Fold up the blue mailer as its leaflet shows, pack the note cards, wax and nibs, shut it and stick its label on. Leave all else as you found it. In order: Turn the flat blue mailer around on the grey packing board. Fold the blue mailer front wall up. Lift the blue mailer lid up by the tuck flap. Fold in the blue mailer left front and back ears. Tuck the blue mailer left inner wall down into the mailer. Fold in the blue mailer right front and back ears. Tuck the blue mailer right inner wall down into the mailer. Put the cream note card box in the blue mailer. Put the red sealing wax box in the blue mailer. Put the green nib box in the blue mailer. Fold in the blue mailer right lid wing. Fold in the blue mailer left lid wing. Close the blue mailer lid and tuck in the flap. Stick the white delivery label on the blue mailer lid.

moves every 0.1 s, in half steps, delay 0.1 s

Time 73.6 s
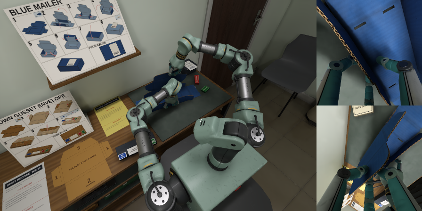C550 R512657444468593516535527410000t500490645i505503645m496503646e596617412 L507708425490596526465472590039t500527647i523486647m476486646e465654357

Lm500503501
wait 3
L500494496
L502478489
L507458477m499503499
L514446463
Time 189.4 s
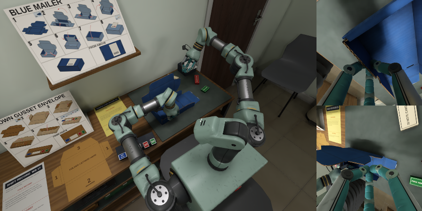C550 R536663458452584475583552517000t500493647i508505647m493505648e601626414 L511703394510598516444492583000t500510646i504498646m495498646e445654348

R517602515535436540500t500506497i494496496m507495496
R492618498533444536500m506496496
R467630481528454529500i494496496m507496496
R450626470523464525500
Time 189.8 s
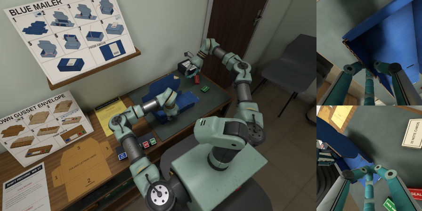C550 R540680462443577470554562557000t500494647i507504647m493504648e604639416 L511703394510598516444492583000t500510646i504498646m495498646e445654348

R426608462516476518500
R414582455510486512500i494496497
R449546450505494508500
R503518448504498507500
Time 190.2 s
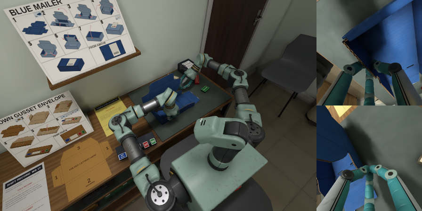C550 R528701457439573468535560572000t500494647i507504647m494504648e604652417 L511703394510598516444492583000t500510646i504498646m495498646e445654348

R542500447505504508500
R545494440509506511500t500505497m506496496
R528494432513508513500
R510494427519508514500i494497497
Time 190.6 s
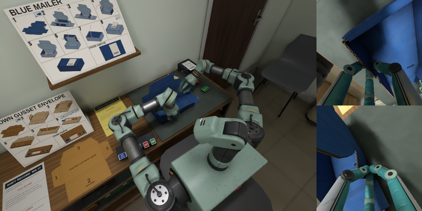C550 R531703448435571471532559574000t500494647i507504648m494505648e617655413 L511703394510598516444492583000t500510646i504498646m495498646e445654348

R489494427520510513500
R474494429522510512500t500504498m506497497e546502475
R454492439522510512500e523498488
R444494453522510512500
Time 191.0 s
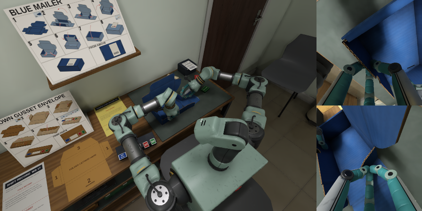C550 R530703436429568484532553579000t500494647i507505648m494505647e631657407 L511703394510598516444492583000t500510646i504498646m495498646e445654348

R442496468525512513500
R446496482527512513500
R454498494527512513500i495497497
R462498500522510512500t500514492i483489488m518489488
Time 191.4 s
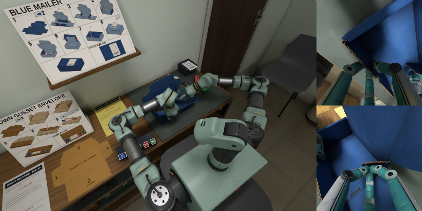C550 R521702430423564499534543583000t500494647i506505648m494505648e632656406 L511703394510598516444492583000t500510646i504498646m495498646e445655348

R475498502514508507500t500524483i471482474m530482473
R487496501508504505500t500531475i464478461m537478460
Rt500531476i464478462m537478461
R498498497t500530477i465478463m536478462
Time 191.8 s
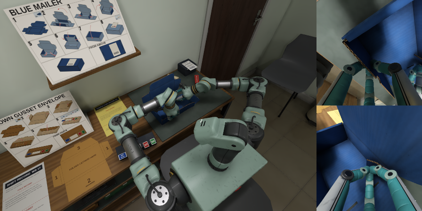C550 R516702431420559509536536586000t500496646i505504646m495504647e630657407 L511703394510598516444492583000t500510646i504498646m495498646e445655348

Rt500530477m537478462
Rt500525482i470481471m531481470
R499498498t500519487i476485480m525485479
Rt500513492i483490488m518490487
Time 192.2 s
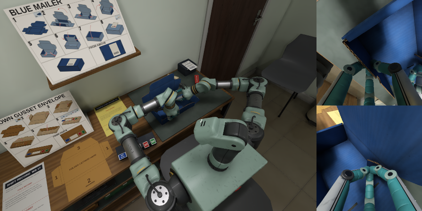C550 R516702431420559509536536586000t500496646i505504646m495504647e630658407 L511703394510598516444492583000t500510646i504498646m495498646e445655348

Rt500506496i491495494m510494494
Rt500501498i497499498m504499498
Ri497499498
Rm504498497
Ri497498498
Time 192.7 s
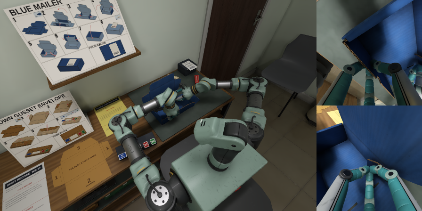C550 R516702431420559509536536586000t500493646i506505647m493505647e630658407 L511703394510598516444492583000t500510646i504498646m495498646e445655348

R508484495 L499508498
R533454488499500498500t500503499 L497508502
R559428477496500493500m504498498 L495508503
R580422461487502480500 L495508503
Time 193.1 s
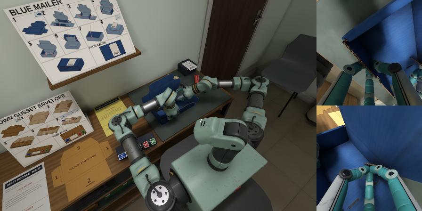C550 R519698430420559509537536586000t500493646i506505646m493505647e632657406 L510703394511598516445493583000t500510646i504498646m495498646e445655348

R588440444480504468500
R591470430476506458500
R591500420476506458500
R590522414480504461500 L497508502
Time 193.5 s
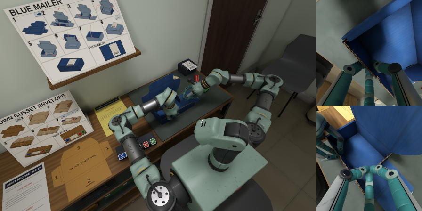C550 R535689421432574504546538581000t500493646i507505647m493505647e641649400 L510703394511598516445493583000t500510646i504497646m495497646e445655348

R580542421481504467500
R561566440486504474500m505498498
R541576471491504482500
R524554508i496498498
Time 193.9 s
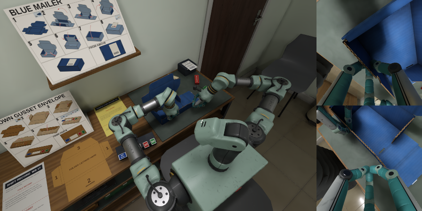C550 R549698408447585497555536575000t500493646i507505647m493505647e648649395 L510703394511598516445493583000t500510646i504497646m495497646e445655348

R513522539497500495500e493496507 Le501506502
R501500557496498493500t500504499
R485494562494498490500
R469494560492496488500
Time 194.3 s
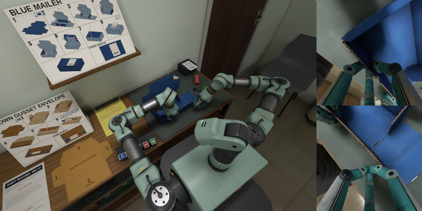C550 R551703414451587495556536574000t500494646i507505647m493505647e647649395 L510703394511598516445493583000t500510646i504497646m495497646e445655348

R455494555490496488500t500503498
R443494544489496486500
R436492529486498485500
R435492513486496485500
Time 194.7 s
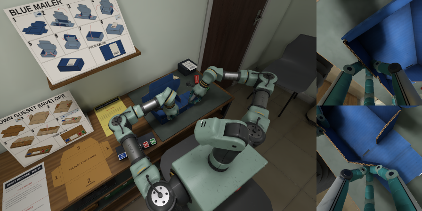C550 R543702424458590488557536573000t500494646i506505647m493505647e635647404 L510703394511598515445493583000t500510646i504497646m495497646e445655348

R435492499486496485500t500506497i493496496m508496495
R438492480486496485500t500505498i494496497m507496496
R442494466488496484500t500503499i496498498m505497498
R454496454488496484500
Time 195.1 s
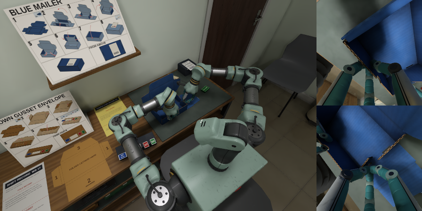C550 R533701423467592479559538571000t500494646i507505647m494505647e620645412 L510703394511598515445493583000t500510646i504497646m495497646e445655348

R468498449490498485500
R482498452492498488500m505497497
R490498462495498492500
R497498476497498495500
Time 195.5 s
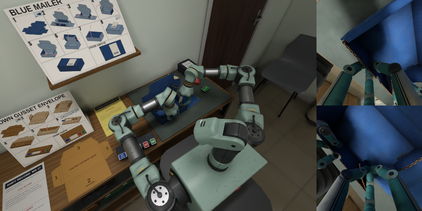C550 R527701415475593473561536570000t500494646i507506647m495507647e611643415 L510703394511598515445493583000t500509645i504497646m495497646e445655348

R498498485m503495497 Lt500472480
hold
hold
Rm502496498
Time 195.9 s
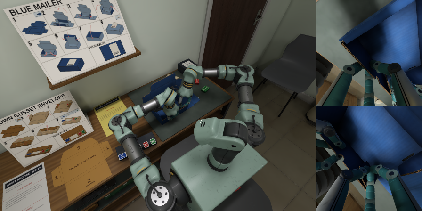C550 R527701413477593472561536571000t500494646i507506647m495507647e609642415 L510703394511598515445493583000t500509645i504496646m495496646e445655348

Ri496497498
hold
hold
R521458510498508501500i496497497
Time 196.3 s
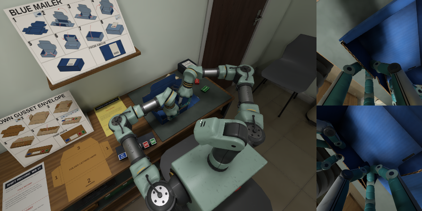C550 R527701413477593472561536571000t500494646i508505647m495507647e609642415 L510703394511598515445493583000t500509645i504496646m495496646e445655348

R537422521495516503500
R539418527489540509500
R525452520481562515500
R510486512471576518500e570534476
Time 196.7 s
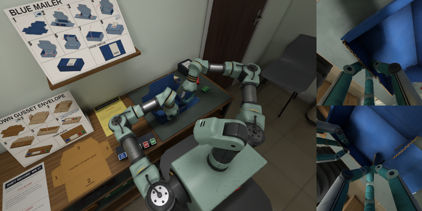C550 R532691417471591472569541560000t500494646i507505646m494506647e615639413 L510703394511598516445493583000t500509645i504497646m495497646e445654348

R505498511465580520500e565536475
R505500511459578521500
R511500514456574521500
R542498532458562520500
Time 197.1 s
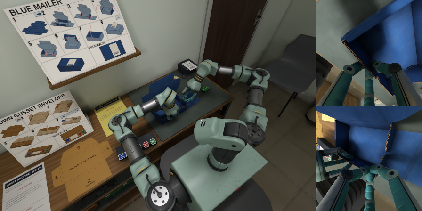C550 R532690419447580473581558512000t500494646i507505646m494506647e627645409 L510703394511598516445493583000t500509645i504497646m495497646e445655348

R576500556465548515500
R607500574474534512500
R618500581481524507500
R621498582483518506500t500504498
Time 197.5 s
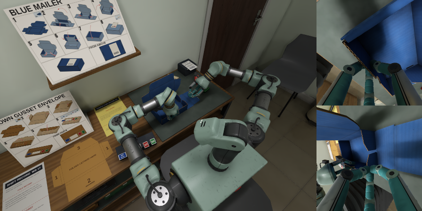C550 R545690429432569475574564477000t500494646i507505646m494506647e639650401 L510703394511598516445493583000t500509645i504497646m495497646e445655348

R617504579484514505500
R608528573489512505500
R594550561492508503500
R562548538
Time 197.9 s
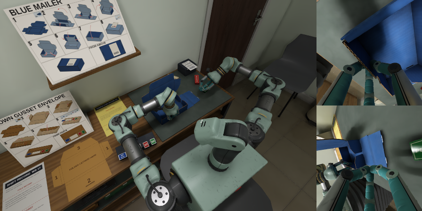C550 R566692444428565475569563465000t500494646i507505646m494506647e644652398 L510703394511598516445493583000t500509645i504497646m495497646e445655348

R528524518497502499500
R504504502
hold
hold
